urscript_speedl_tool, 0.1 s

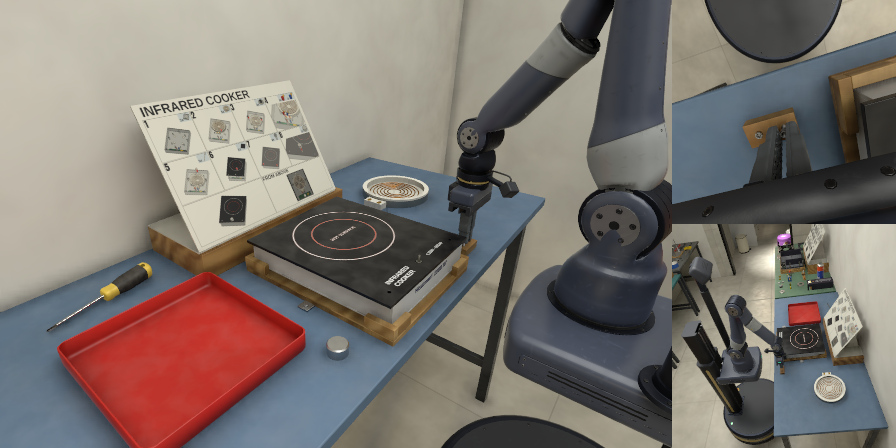R 281 435 802, 0 100 0, -63 0 -77, 8. Base. Camera 466, 0 45 89, 100 0 0

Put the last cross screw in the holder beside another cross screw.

speedl(in_tool([0.000, 0.000, 0.000, 0.00, 0.00, 0.00]), a=5)
rq_move(255)
set_base([0.000, 0.000, 0.00])
